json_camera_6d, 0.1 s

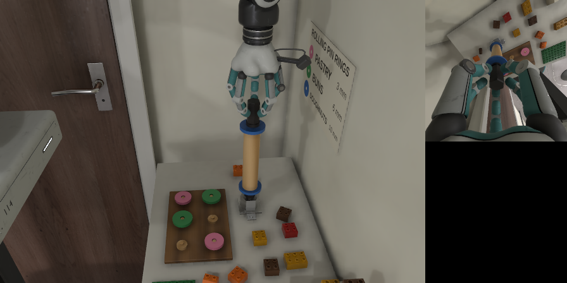R 93 -79 799, 2 82 57, -98 13 -16, 37, tips 0 -26 147, 25 -8 146, 16 22 147, -16 21 146, -25 -8 146. Base. Camera 1444, -3 -82 -57
{"arm": {"position": [0.093, -0.079, 0.799], "rotation": [0.205, 0.552, -0.808, -0.978, 0.134, -0.156], "gripper": 0.037, "thumb": [0.000, -0.026, 0.147], "index": [0.025, -0.008, 0.146], "middle": [0.016, 0.022, 0.147], "ring": [-0.016, 0.021, 0.146], "little": [-0.025, -0.008, 0.146]}, "base": [0.000, 0.000, 0.000]}

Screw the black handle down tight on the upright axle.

{"arm": {"position": [0.093, -0.079, 0.799], "rotation": [0.205, 0.552, -0.808, -0.979, 0.134, -0.156], "gripper": 0.034, "thumb": [0.000, -0.022, 0.147], "index": [0.022, -0.007, 0.146], "middle": [0.014, 0.019, 0.147], "ring": [-0.014, 0.019, 0.146], "little": [-0.022, -0.007, 0.146]}, "base": [0.000, 0.000, 0.000]}
